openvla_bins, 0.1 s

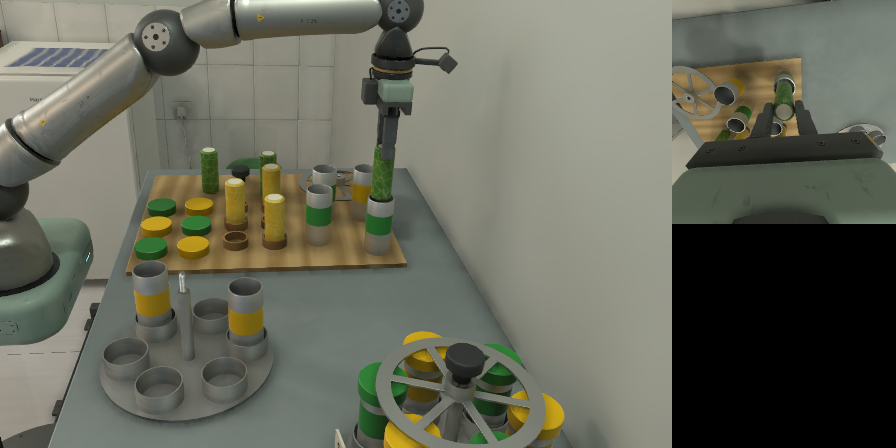R 83 -128 1015, -5 88 47, 13 47 -87, 31. Base. Camera 1414, 5 -88 -47

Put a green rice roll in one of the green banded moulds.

127 141 136 128 128 128 70 128 128 128
